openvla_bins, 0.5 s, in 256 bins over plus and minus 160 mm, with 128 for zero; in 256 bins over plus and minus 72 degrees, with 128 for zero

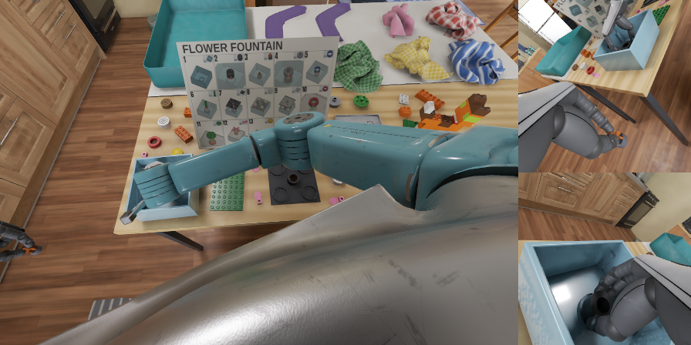R -262 45 582, -3 47 88, -56 -74 38, 30, tips 14 23 124, 26 67 125, 6 69 125. L -515 163 443, 0 46 89, -43 80 -42, 0, tips 15 -36 124, 16 -55 126, 6 -45 66. Base. Camera 572, 0 -46 -89

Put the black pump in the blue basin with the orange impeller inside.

126 121 117 128 128 128 45 123 95 144 131 144 134 129 144 135 128 128 128 128 128 128 0 128 128 128 128 128 128 128 128 128 128 128 128
